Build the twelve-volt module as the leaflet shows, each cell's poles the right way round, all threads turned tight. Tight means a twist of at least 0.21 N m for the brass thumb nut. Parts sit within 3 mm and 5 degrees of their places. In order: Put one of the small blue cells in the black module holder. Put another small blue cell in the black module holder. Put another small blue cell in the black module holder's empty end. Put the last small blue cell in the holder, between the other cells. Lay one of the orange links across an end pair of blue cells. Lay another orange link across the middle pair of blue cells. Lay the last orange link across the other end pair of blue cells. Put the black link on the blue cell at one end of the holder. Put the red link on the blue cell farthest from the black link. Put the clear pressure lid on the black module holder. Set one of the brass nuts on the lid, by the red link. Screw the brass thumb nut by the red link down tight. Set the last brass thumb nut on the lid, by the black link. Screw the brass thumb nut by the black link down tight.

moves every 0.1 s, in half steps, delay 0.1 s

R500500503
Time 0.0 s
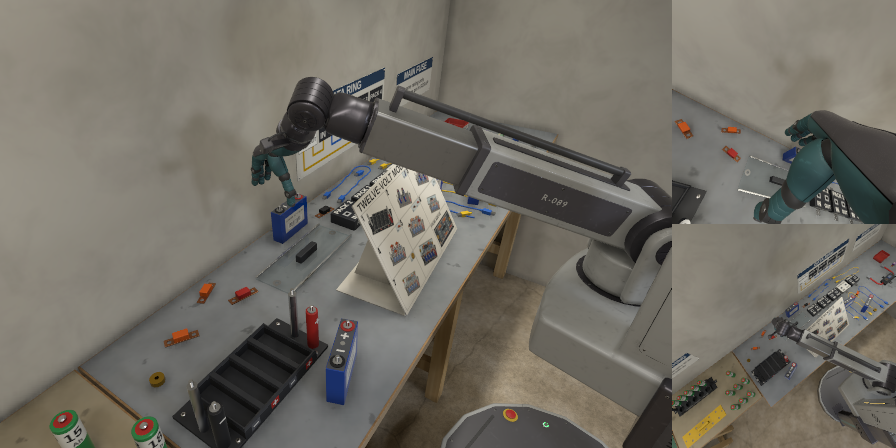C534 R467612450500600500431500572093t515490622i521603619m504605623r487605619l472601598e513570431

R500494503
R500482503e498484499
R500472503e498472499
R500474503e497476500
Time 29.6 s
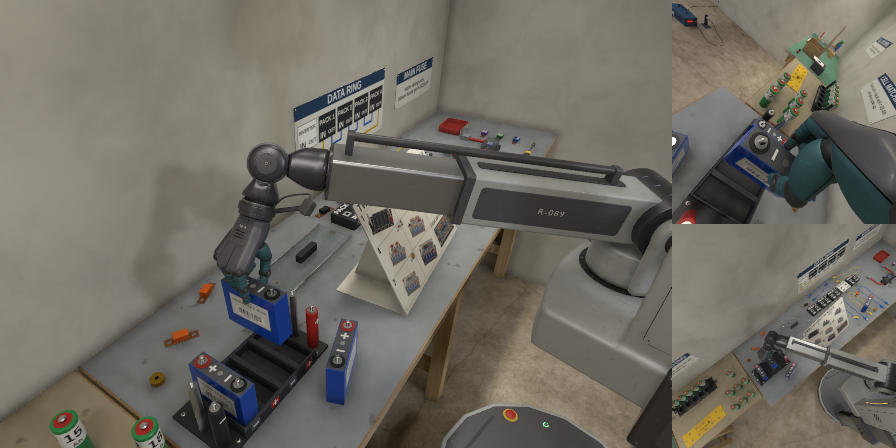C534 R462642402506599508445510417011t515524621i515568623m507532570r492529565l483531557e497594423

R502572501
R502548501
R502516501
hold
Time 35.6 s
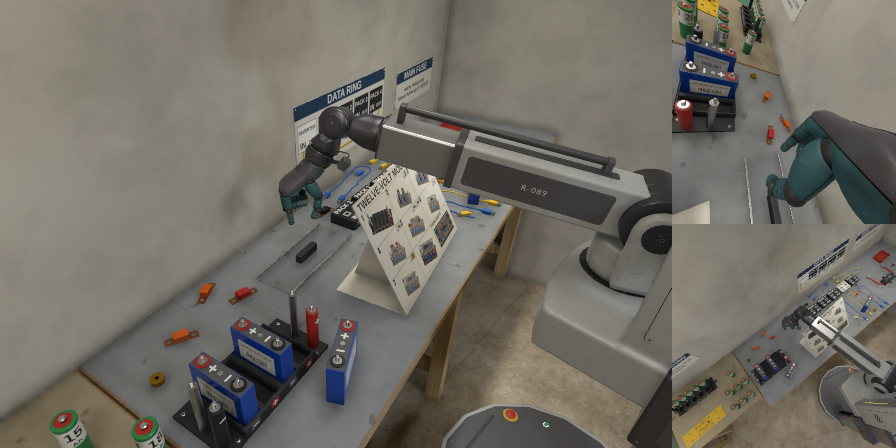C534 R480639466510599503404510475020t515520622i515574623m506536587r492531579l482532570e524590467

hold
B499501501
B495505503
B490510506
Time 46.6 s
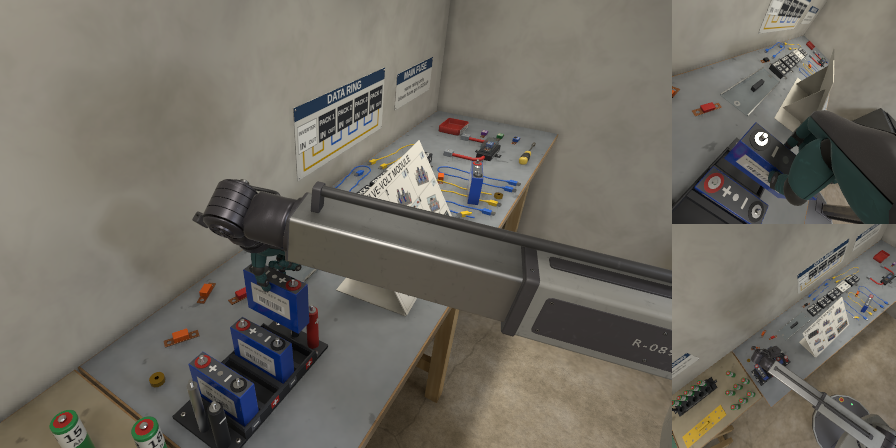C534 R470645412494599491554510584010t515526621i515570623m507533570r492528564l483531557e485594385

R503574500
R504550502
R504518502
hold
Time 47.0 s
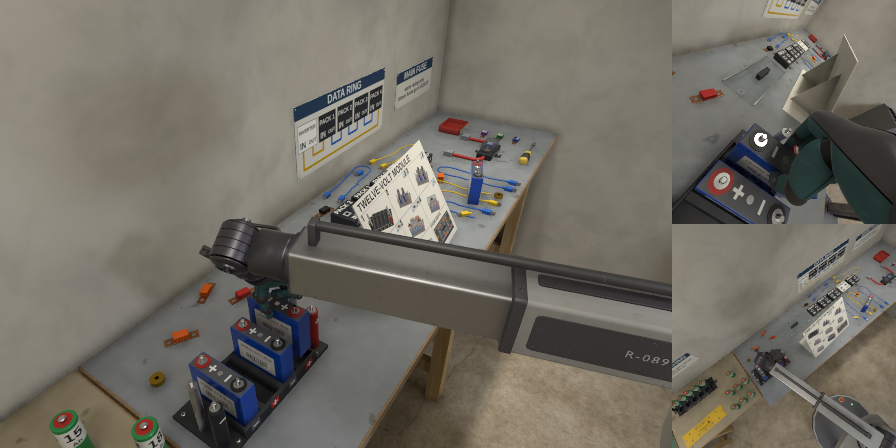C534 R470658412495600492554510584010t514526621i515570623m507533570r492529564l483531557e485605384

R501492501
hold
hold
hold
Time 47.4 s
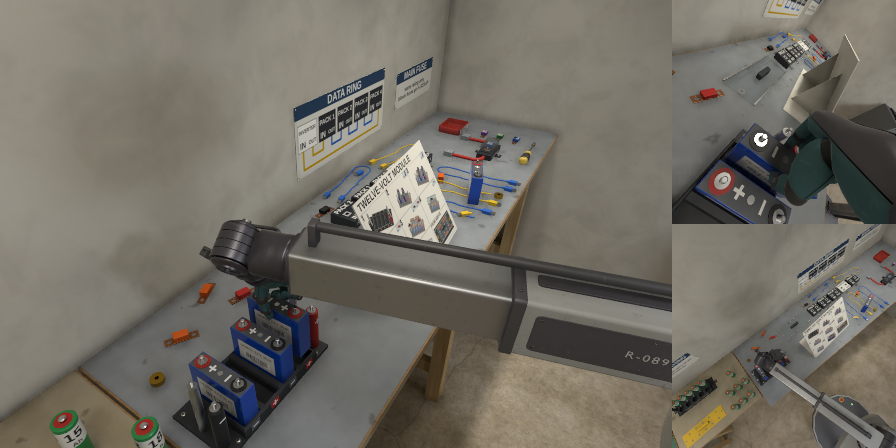C534 R470658412495599492554510584010t514526621i515570623m507533570r492529564l483531557e485605384

R501502504
R501512507500502500500
R501516507
R501518504
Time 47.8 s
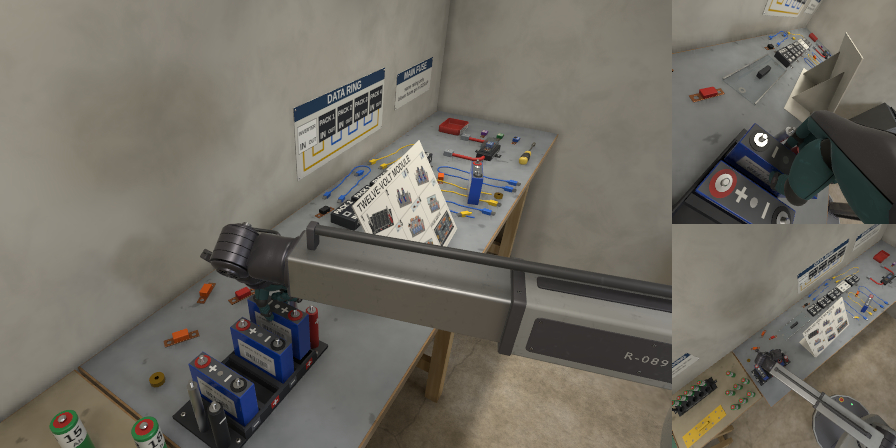C534 R469662413495600492555510583010t514526621i515570623m507533570r492529564l483531557e484608385

R503520503
R503518503
R504520502
R503520500
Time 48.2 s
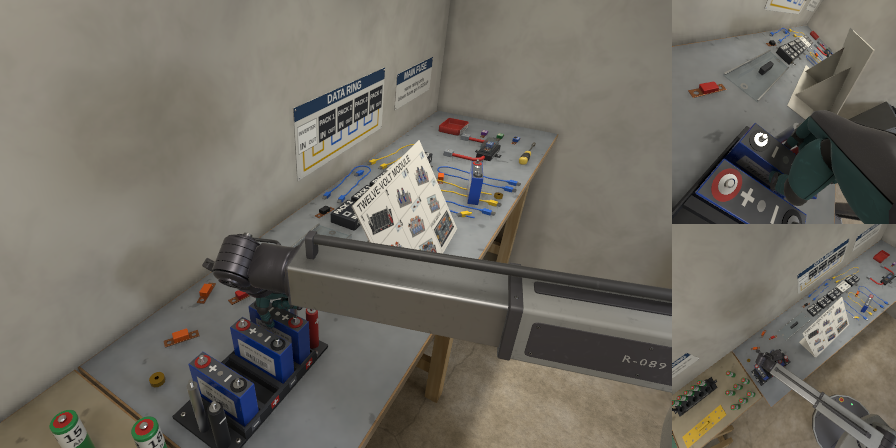C534 R470667413495600492555510583010t515526621i515570623m507533570r492529564l483531557e484614385

R501508501
R501498501
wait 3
R501500501t502521493i504475494r500500499
R501496501t500499500i500499500r500500501
Ri500501500r499500500
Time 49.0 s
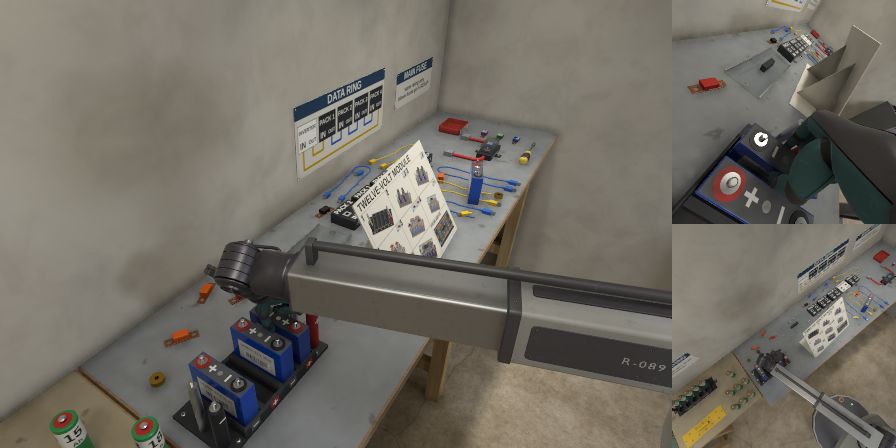C534 R470669413495600492555510583011t515526621i516571623m507533570r492529564l483531557e484615385

R503496503r500500499
Rt500500499i499500500r500500499
Rt500500499i500501500
Rt500497500i500503500
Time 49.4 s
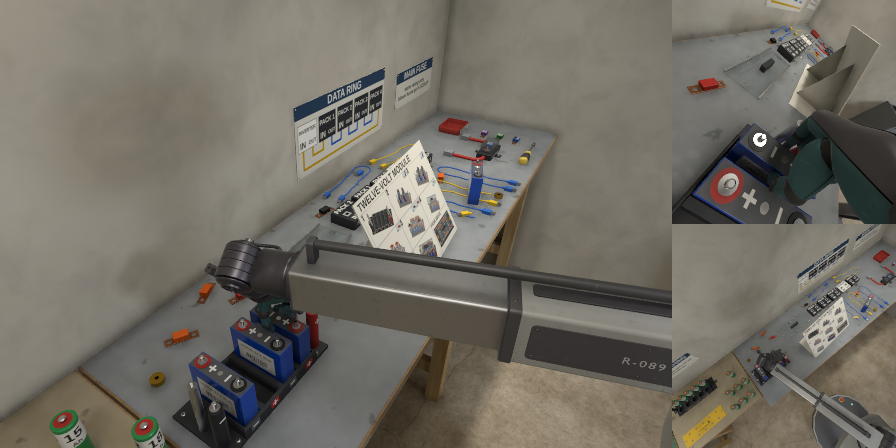C534 R470668413495600492555510583014t515524621i515573623m507533570r492529565l483531557e484614386

Rt499497500
Rt499497500
Rt499497500i500499500
R501494501i500498500
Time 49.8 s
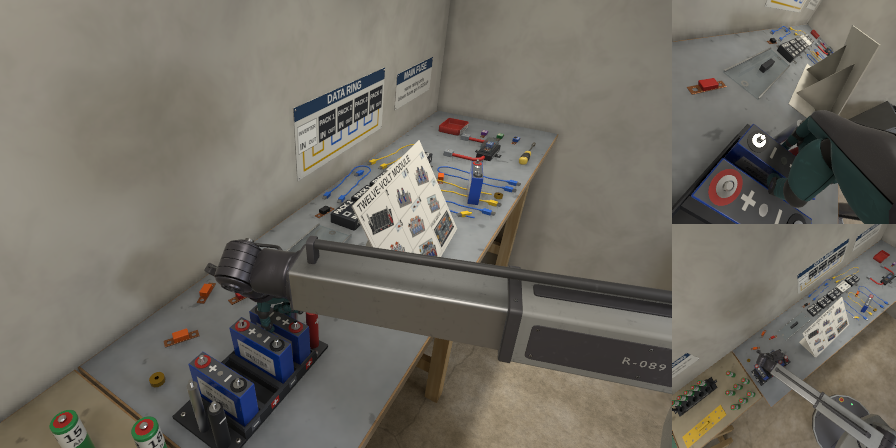C534 R470668413495600492555510583017t515521621i515576623m507533570r492529565l483531557e484614386

R501470501i500497500
R503442503t500498500
R516420512500504500500m500500503r500500502l500500502
R535412525500508500500i500501500m500502505r500500503l500500507
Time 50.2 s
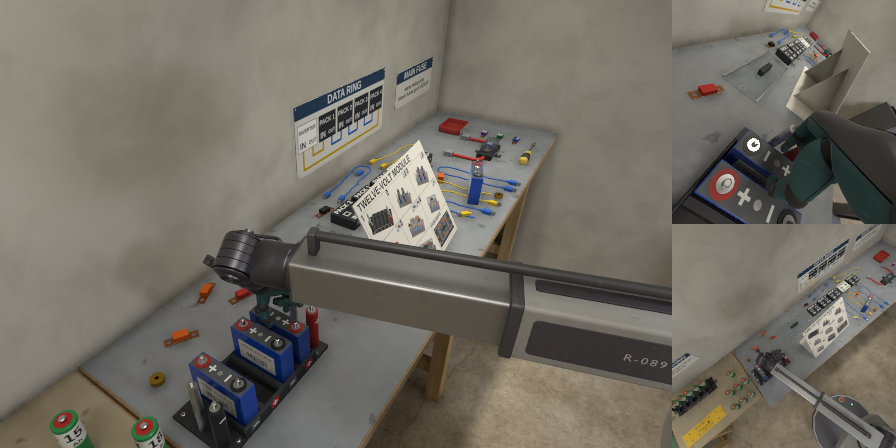C534 R470660414494600492555510583018t514519621i515573623m507533570r492529565l483531557e486605386

R564430542500512500500t501500501m500502508r499502509l500500506
R587454556500518500500t501501501m499502511l500501509
R598472562500520500500r499501505l500501505
R601480565499522499500t500501500m500502505r500501504l499501504
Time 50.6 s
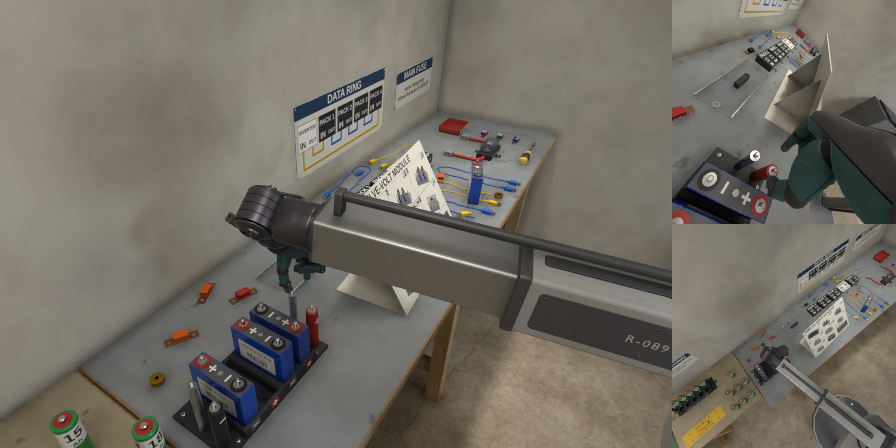C534 R486646423493599492564510576020t515520622i515574623m506534580r491530573l482532565e500594396

R602484567499522499500m500501503r500501503l500501502
R604486568501522499500m500501503r500501503l500501502
R602486567501522499500l500500504
R602484567501522499500m500501502l500500503
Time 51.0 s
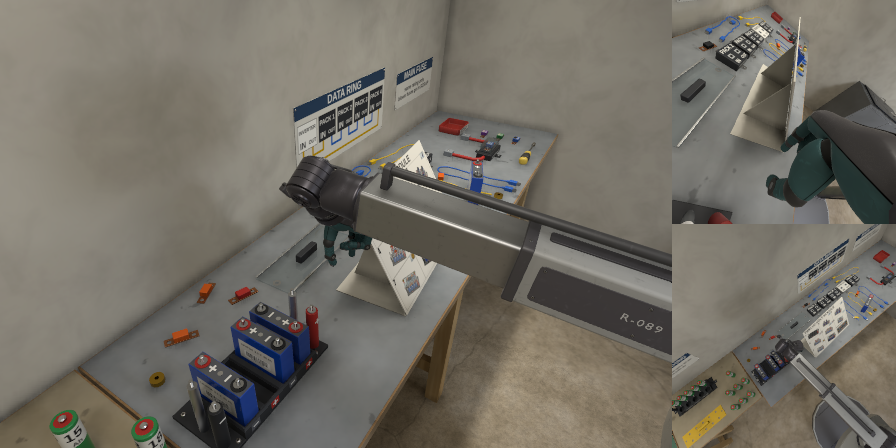C534 R509642438492599494576510565020t515520622i515574623m506536585r491531577l482533568e518591410

R602484567500522500500m500501502
R605486567499522499500
R604488565500522497500m500500501
R602488567501522499500
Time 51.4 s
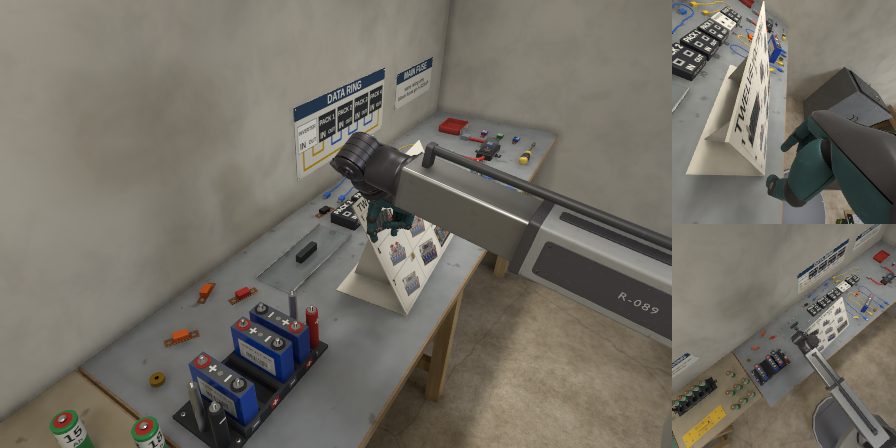C534 R532639452491599494585511551020t515520622i515574623m506537587r491532578l482532570e536589425

R602490567501522499500
R602494567499522499500
R602500567499522499500
R601506565501522499500
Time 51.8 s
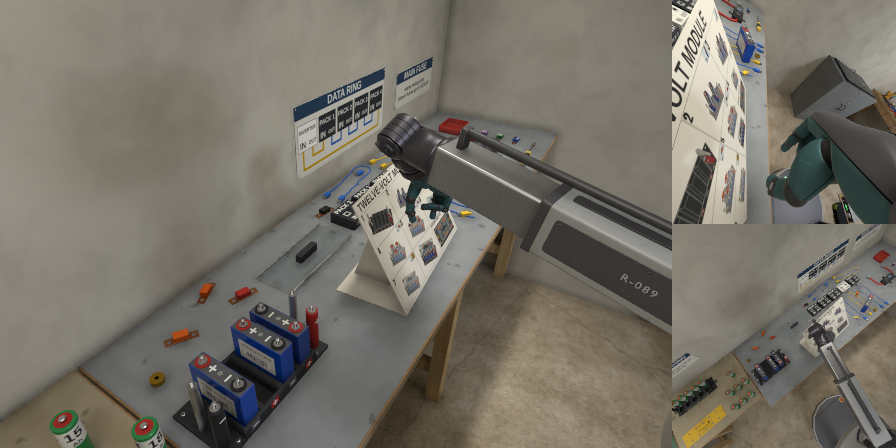C534 R555637467490599495593511536020t515520622i515574623m506536587r491532578l482532570e554587440

R600512564501522499500
R598516565501522499500
R598520565500520497500
R597520564500520497500
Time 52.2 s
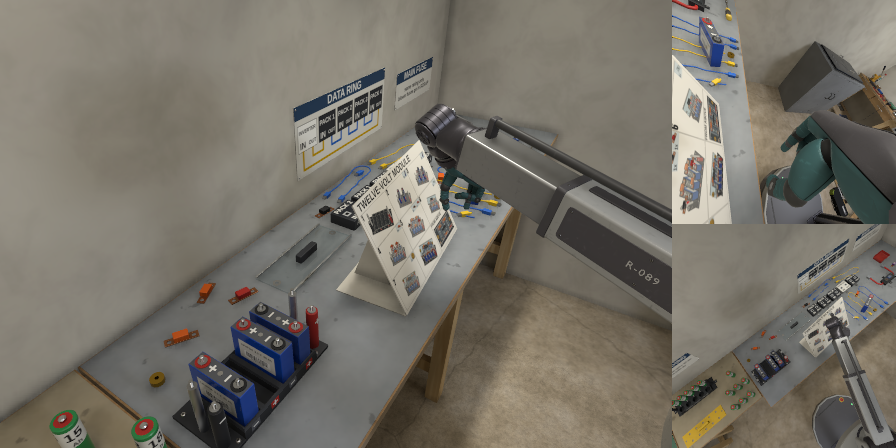C534 R577640482489599498597511520020t515520622i515574623m506536587r491532578l482532570e571590455

R596520562501520499500
R596520562501520499500
R597520564501522499500
R597520564501522499500
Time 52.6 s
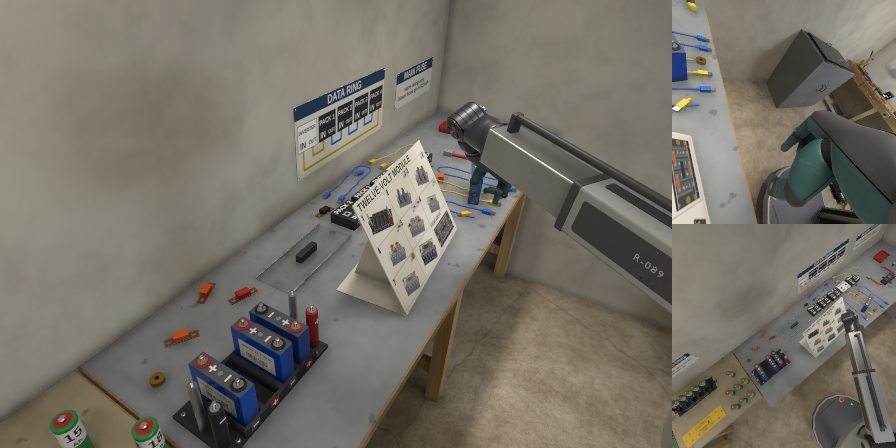C534 R599644496489599499599511504020t515520622i515574623m506536587r491532578l482532570e589594471

R596520562501520499500
R596520562501520499500
R596520562501520499500
R594520561500520497500
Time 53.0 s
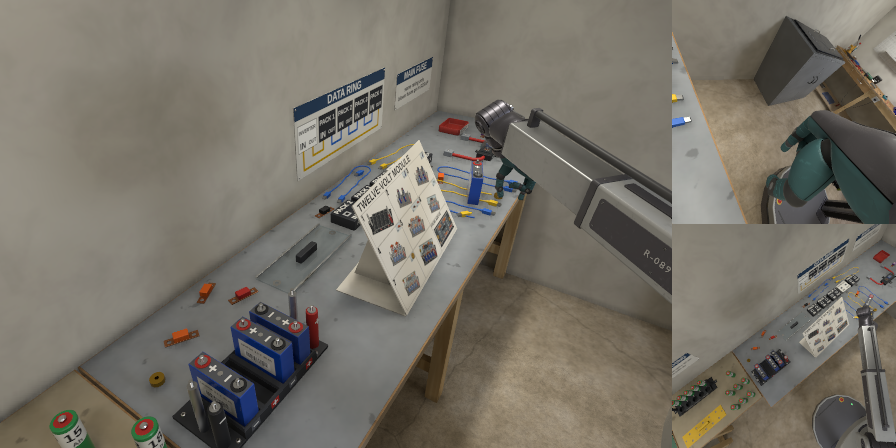C534 R621649510489599501599511488020t515520622i515574623m506536587r491532578l482532570e607598487

R577516550500516497500
R556510536500512500500
R530506519500508500500
R508502506
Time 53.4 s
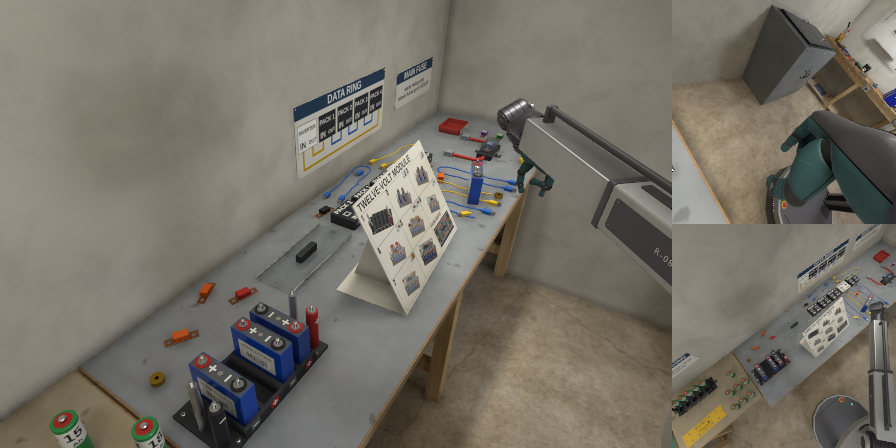C534 R637652520489599502597511477020t515520622i515574623m506536587r491532578l482532570e619600498

R497500500501500499500
R497498500
hold
hold
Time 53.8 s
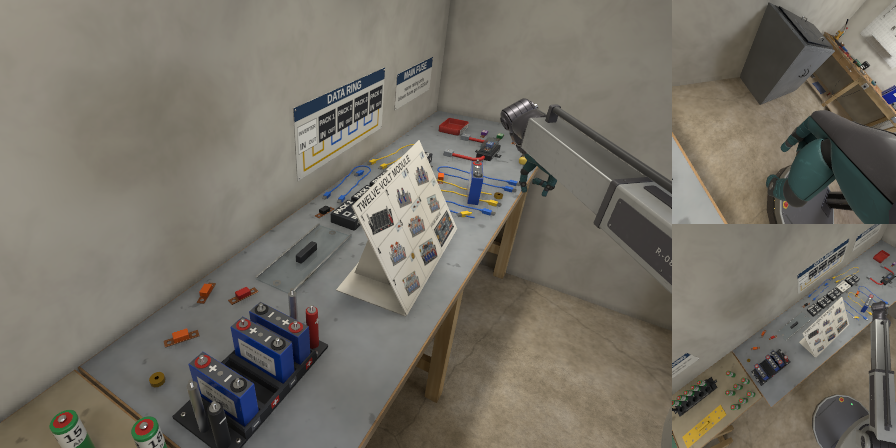C534 R637652520490599502597510476020t515520622i515574623m506536587r491532578l482532570e619600497

R497500500
hold
hold
hold
R496500498
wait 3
B502498500
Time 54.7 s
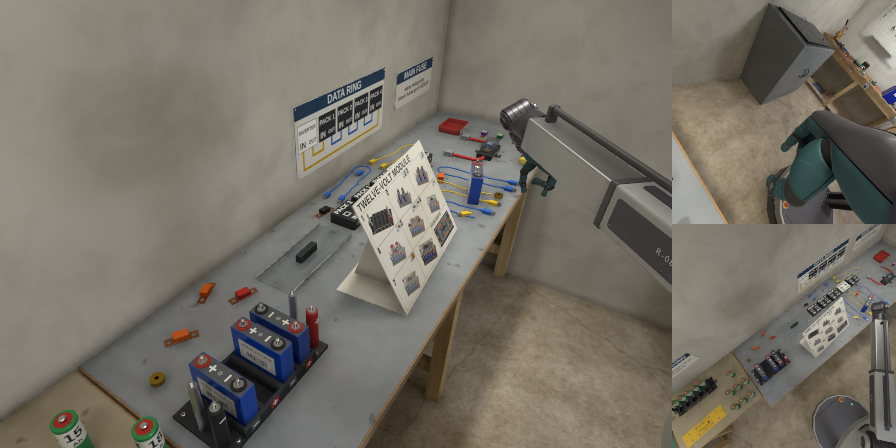C534 R637652520490599502597510476020t515520622i515574623m506536587r491532578l482532570e618600497

B509493500
B519485500
B528478500
R497504505 B536471500
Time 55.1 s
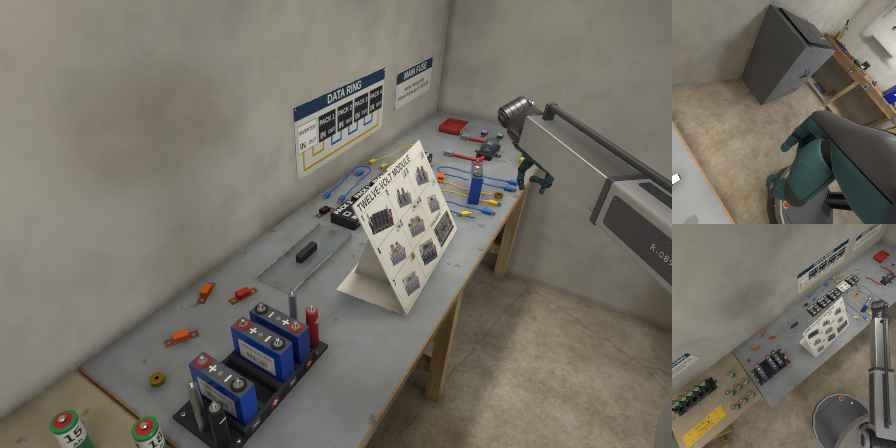C534 R634652529490599503597511476020t515520622i515574623m506536587r491532578l482532570e615601507

B542466500
B546463500
B548461499
B548461499
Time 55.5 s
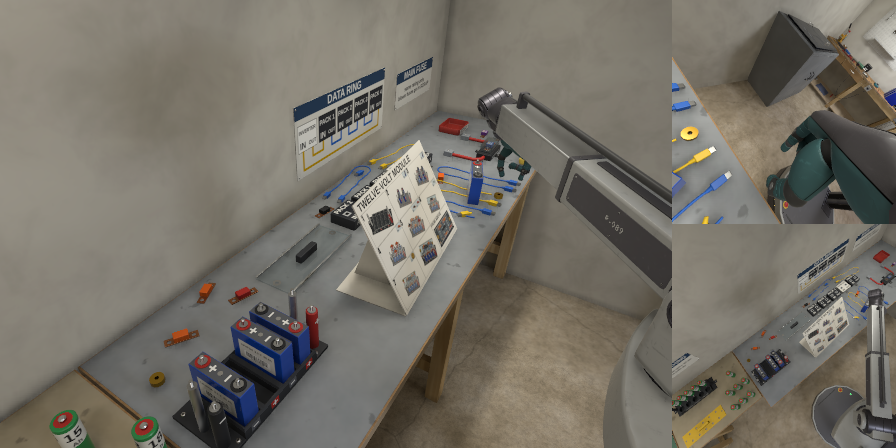C534 R627652550490599502597510476020t515520622i515574623m506536587r491532578l482532570e607600531

B547463500
B544466500
B538470500
B530475500
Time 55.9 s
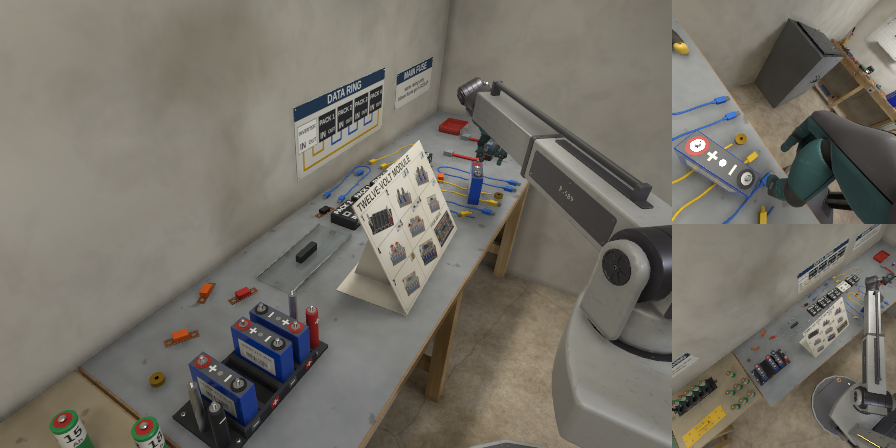C534 R619652575490599502597510476020t515520622i515574623m506536587r491532578l482532570e600600554

B521483500
B512491500
hold
hold
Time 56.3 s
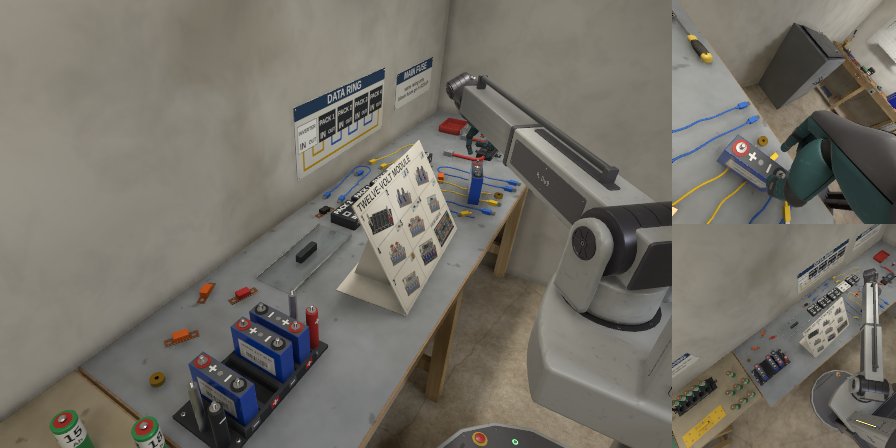C534 R616652584490599502597510476020t515520622i515574623m506536587r491532578l482532570e597600561

hold
hold
hold
hold
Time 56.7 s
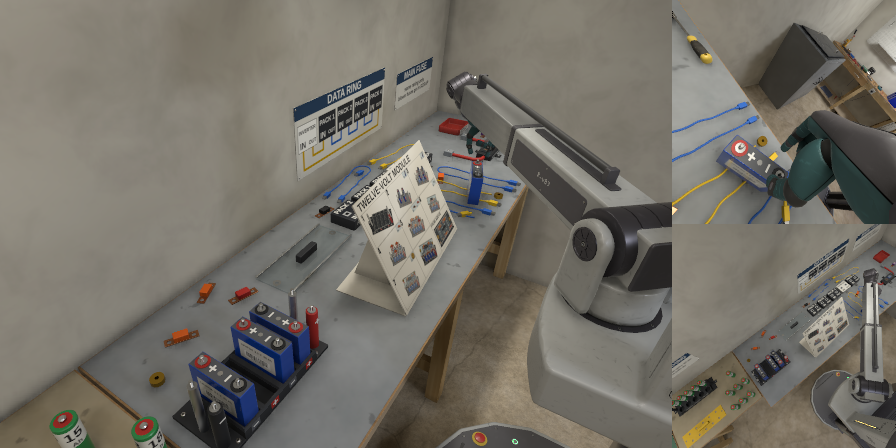C534 R617652584490599502597510476020t515520622i515574623m506536587r491532578l482532570e598600561

hold
R501500499t500497500i500504500
R504500499t500495500i500506500
R503500500
R501498501
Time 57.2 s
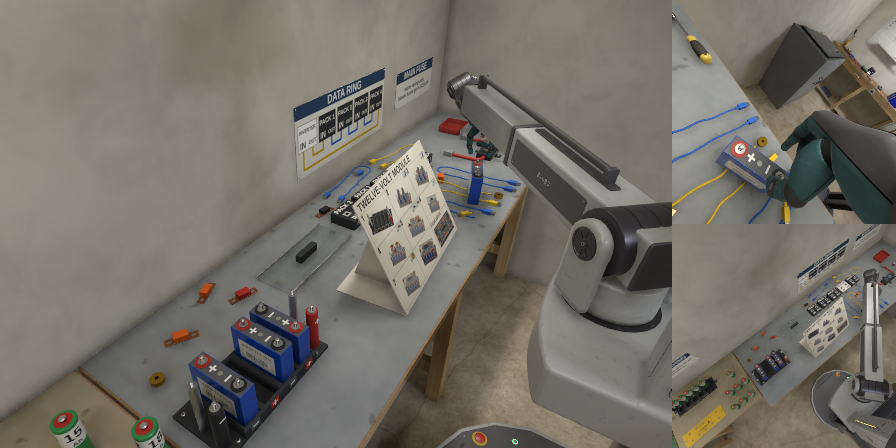C534 R617652584490599502597510476025t515517622i515578623m506536587r491532578l482532570e598600561

hold
hold
hold
R500524506
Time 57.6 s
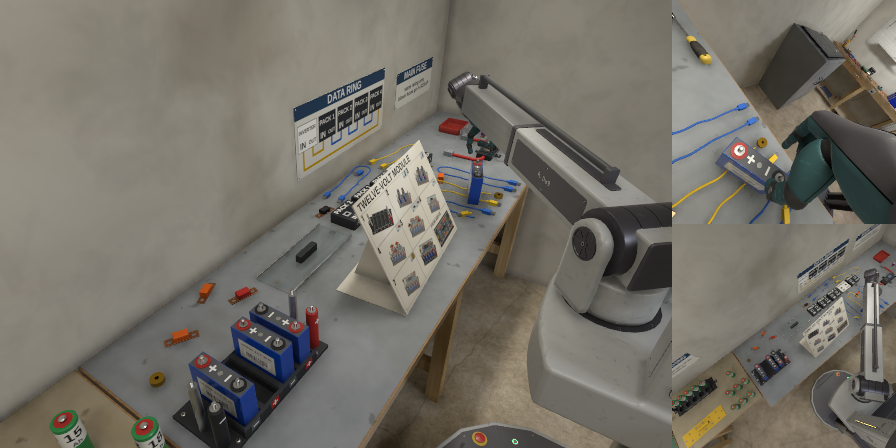C534 R618652584490599502597510476027t515516622i515580623m506536587r491532578l482532570e599600561

R501548513
R501556513
R501556507
R499552501
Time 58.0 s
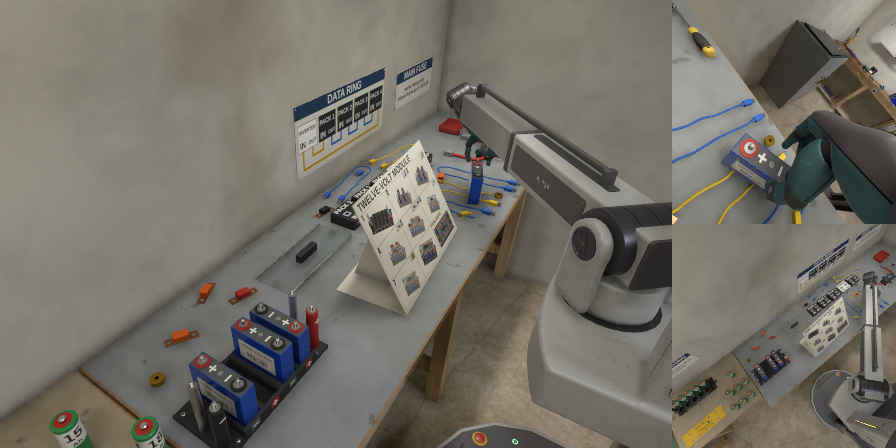C534 R618664586490599502597510476027t515516622i515580623m506536587r491532578l482532570e599611564

R497542500
R497528500
hold
R499500499
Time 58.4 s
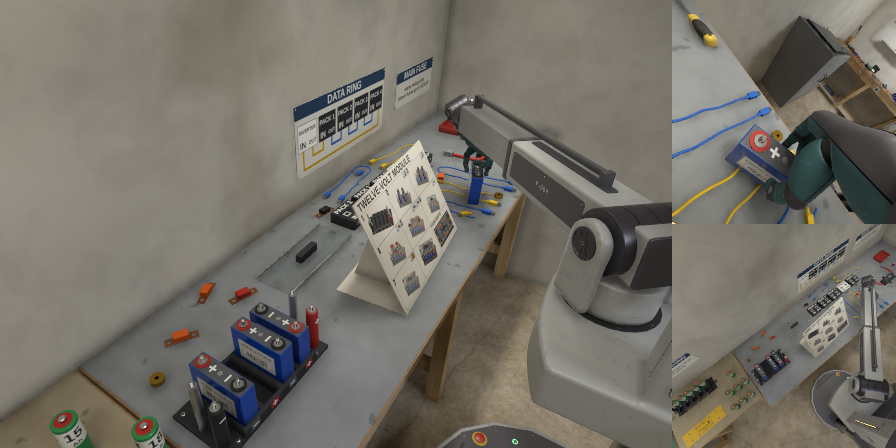C534 R618670586490599502597510476027t515516622i515580623m506536587r491532578l482532570e599616564

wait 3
Rt500503500i500497500
Rt500505500i500496500
hold
Ri500496500
Rt500501500i500495500
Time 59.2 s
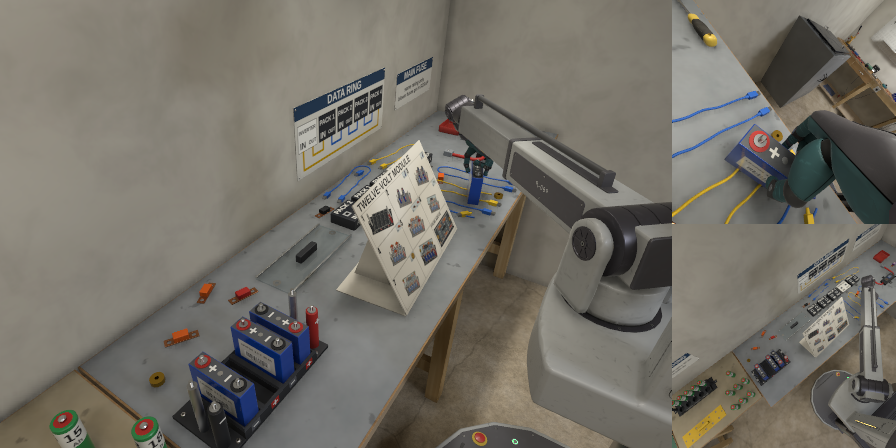C534 R618670586490599502597510476021t515520622i516576623m506536587r491532578l482532570e599616564

Ri500495500
Rt500503500i500494500
Rt500504500i500499500
Rt500504500
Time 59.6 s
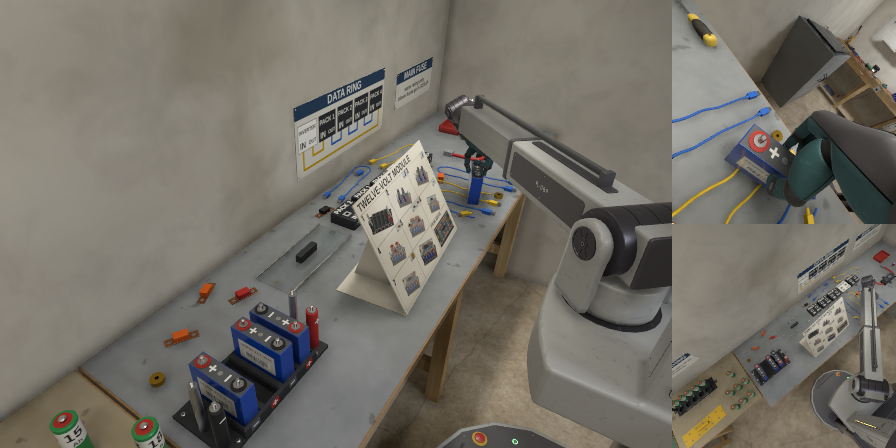C534 R618670586490599502597510476018t515521622i515572623m506536587r491532578l482532570e599616564

Rt500504500
Rt501507498i501486498m500500499
Rt502524492i504468492m500499496r500499496l501499498
Rt504538482i507454482m500498496l502499496
Rt505542478i509452478m500498496r500499496
Rt506543478i509452478m500498496r500499496l502500496
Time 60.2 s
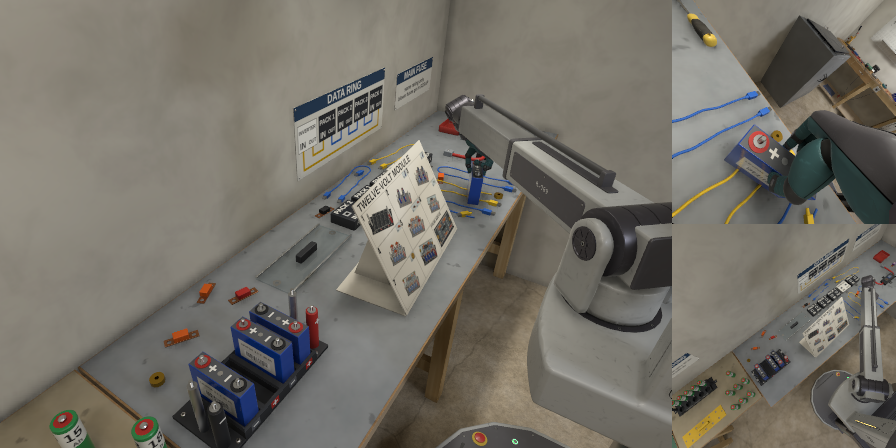C534 R619670586490599502597510476012t515525622i515569623m506535584r491531575l483531567e599616564

Rm500498496r500499496l501499496
Rm500499496r500499496
Rm500499496r500499496l501499496
R500500500m500499496r500499496l501500496
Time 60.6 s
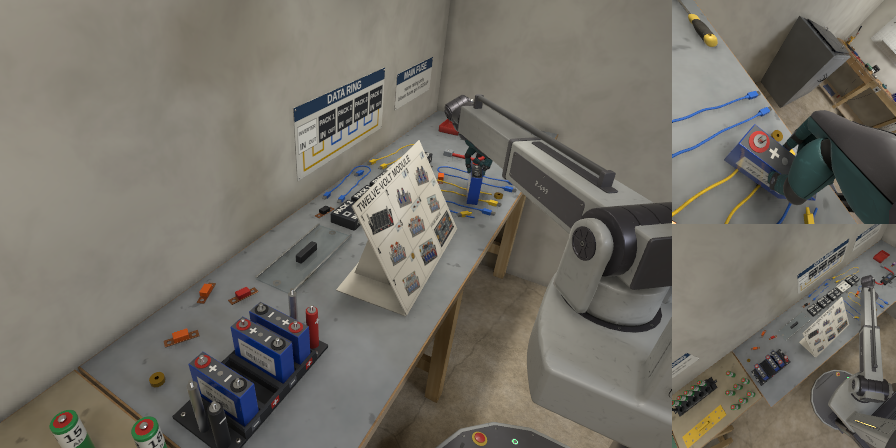C534 R618670586490599502597510476011t515525622i515569623m507533579r492529571l483530562e599616564

R500482500m500499496r500499496
R500452500t505542478m500499496r500499496l500500498
R497406500m500499496r500500496l500500498
R496360498m500499496r500500496
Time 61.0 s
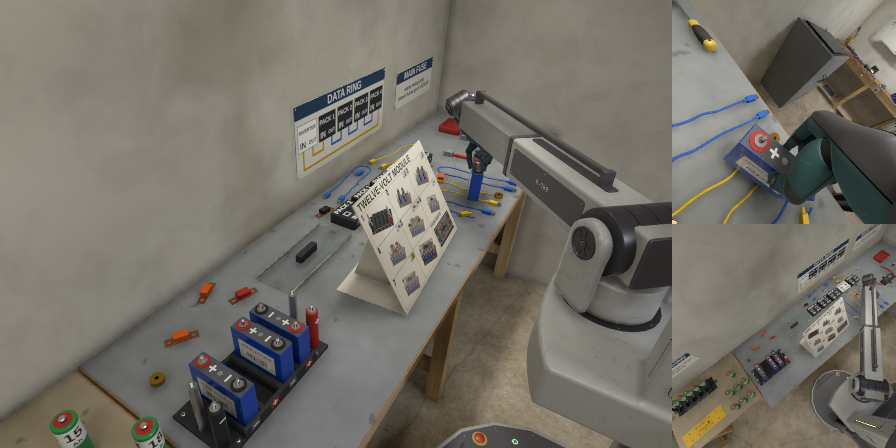C534 R618657587490599502597511476010t515525622i515570623m507532573r492528567l483530558e599607564

R479342497500490500500
R448344496500476500500m500500497r500500497l500501500
R408366496500460497500
R371396497500442497500
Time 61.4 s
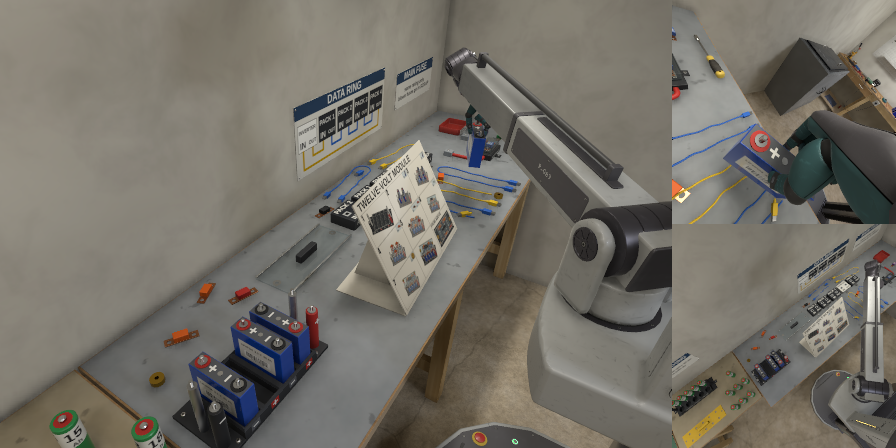C534 R607629586490600501599510494010t515526622i515570623m507532570r492528565l483531557e589580560

R349418496500430500500
R338426492500426500500
R338430490499426501500
R337436485500426503500
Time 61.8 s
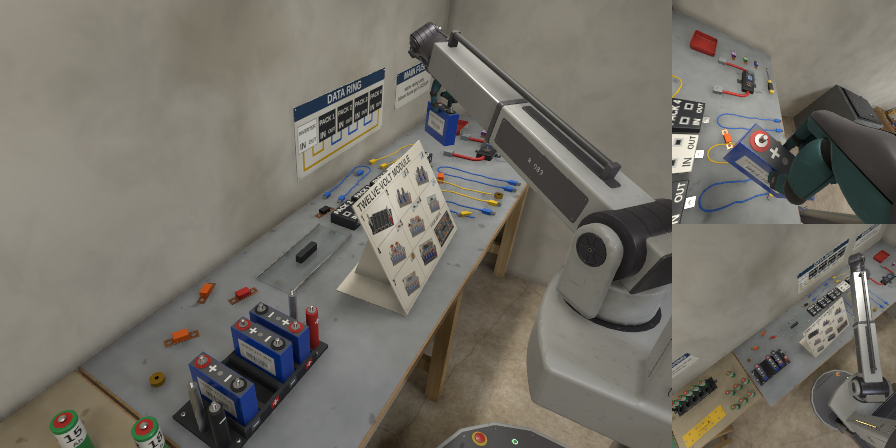C534 R573613584492600495588509547010t515526622i515570623m507532570r492529564l483531557e563566548

R343446463501428504500
R353462425503426503500
R366478395504426502500
R375488378506428500500
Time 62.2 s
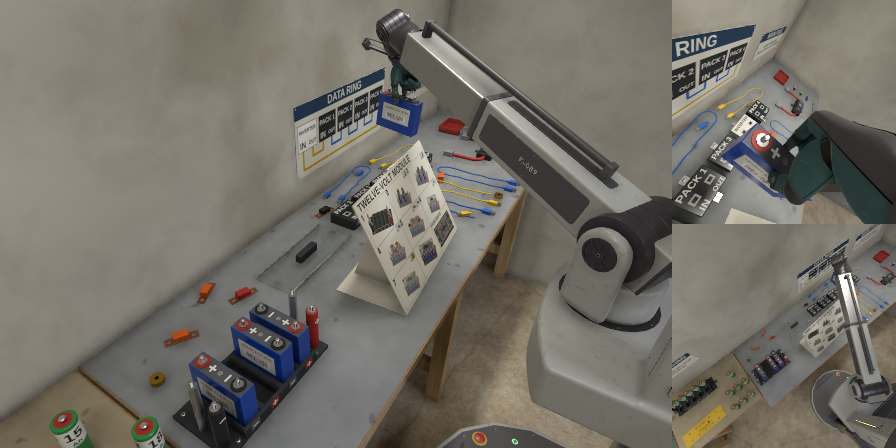C534 R540605570496600493549509587010t515526622i515570623m507532570r492529564l483531557e545560527

R378492370504428502500
R383496369501430501500
R384498370501430501500
R384496370501430501500
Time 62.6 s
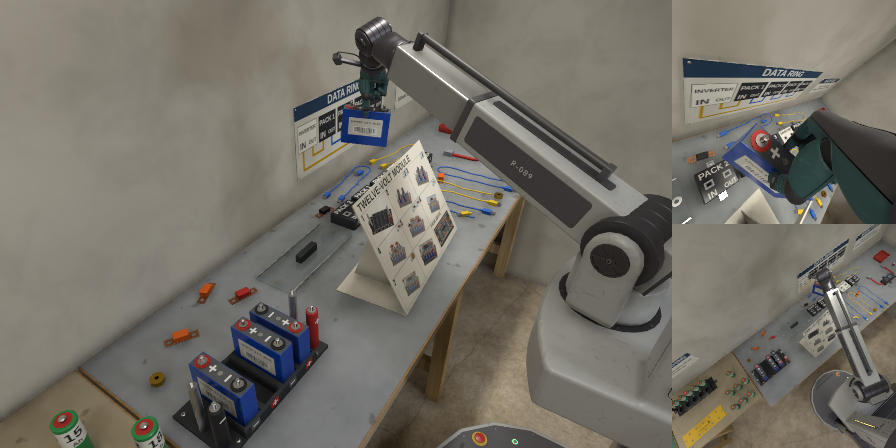C534 R514605541500600495497505600010t515526622i515570623m507532570r492529564l483531557e534561498

R383496369500428500500
R383496369500428500500
R381496370499430499500
R382496372497430500500
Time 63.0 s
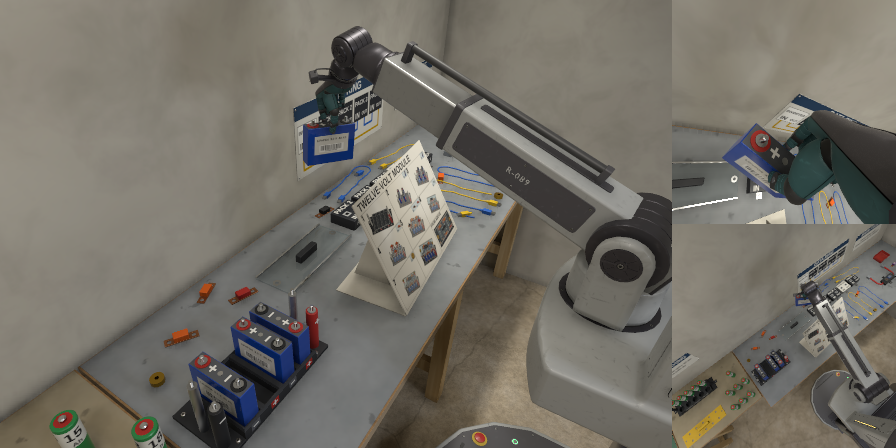C534 R485604508505600497440505580010t515526622i515570623m507532570r492529564l483531557e523561477

R382498372494428500500
R384498370496428498500
R385498369496428498500
R387498368493430498500
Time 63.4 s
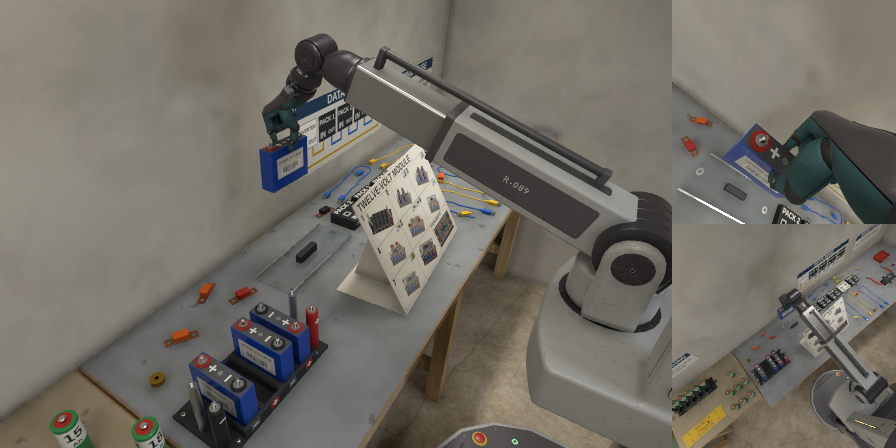C534 R460605479509600500408509537010t515526622i515570623m507532570r492529564l483531557e506560463

R399506360493428498500
R423516351493428498500
R458528342494428500500
R493540337496430501500
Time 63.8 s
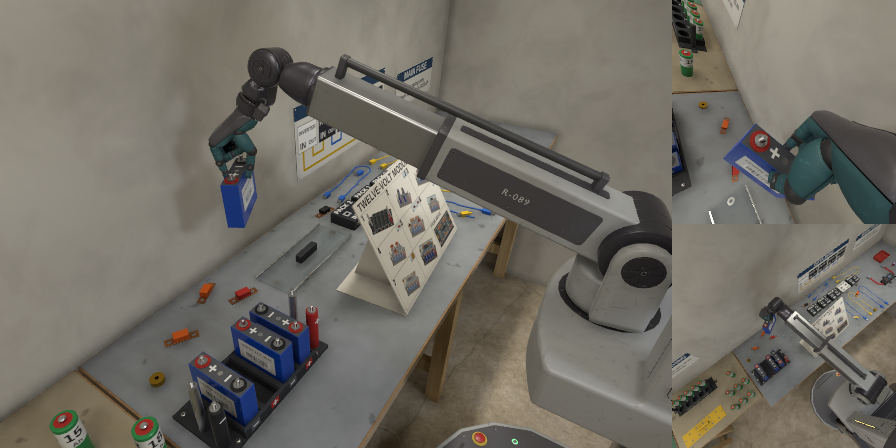C534 R446609450511599502401511490010t515526622i515570623m507532570r492529564l483531557e491563447

R516546335496430501500
R527546336496430501500
R530550339497430500500t504541478i510451477
R528552346497434500500
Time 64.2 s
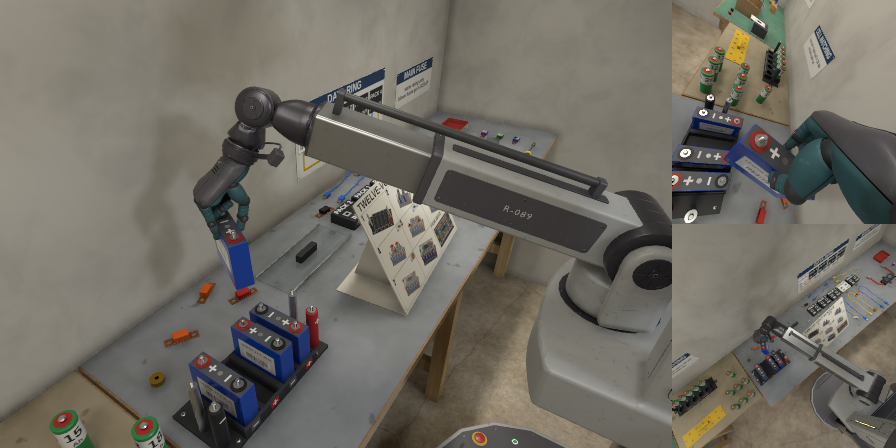C534 R451620413507599508420510441010t515526622i515570623m507532570r492529564l483531557e491573425

R523566367497442497500
R518584403497458497500
R512594444496476498500
R506598476497488500500
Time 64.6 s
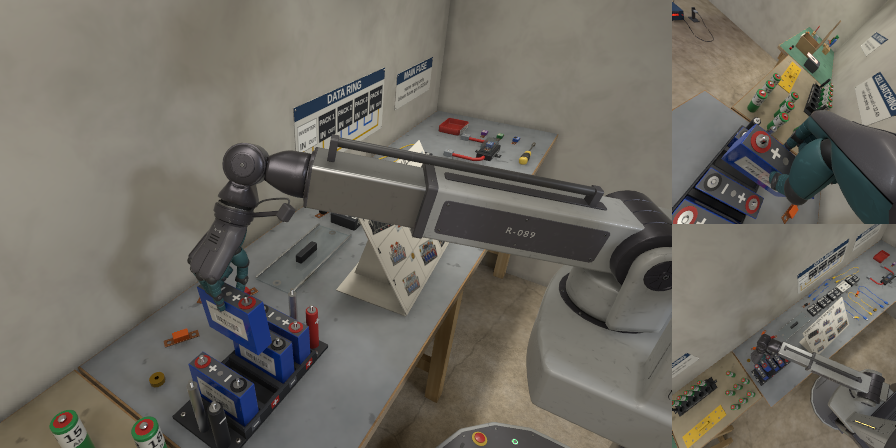C534 R454639391506599510444511418010t514526622i515570623m507532570r492529564l483531557e489589410

R502590496
R501576501
R501550501
R501520501
